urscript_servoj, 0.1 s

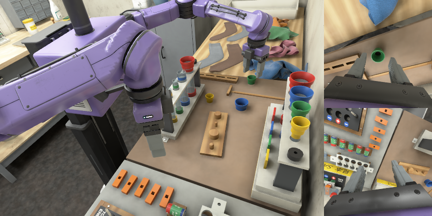R joints 152 69 48 116 -23 -121 60, 411 -314 236, 0 0 -100, -38 93 0, 67. L joints 98 39 73 70 -50 -98 -68, 613 274 59, -1 0 -100, 79 -61 -1, 56. Torso joints 721. Base. Camera 579 -599 583, -35 70 -63, 93 32 -16
servoj([2.6540, 1.2121, 0.8457, 2.0274, -0.4080, -2.1197, 1.0553]) # right
rq_move(73) # right
servoj([1.7134, 0.6894, 1.2804, 1.2256, -0.8739, -1.7159, -1.1941]) # left
rq_move(103) # left
set_torso([0.721])
set_base([0.000, 0.000, 0.0000])

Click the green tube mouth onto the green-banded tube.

servoj([2.6539, 1.2101, 0.8452, 2.0268, -0.4082, -2.1198, 1.0563]) # right
servoj([1.6927, 0.6862, 1.2763, 1.2204, -0.8935, -1.6879, -1.2075]) # left
set_base([0.000, 0.000, -0.0001])
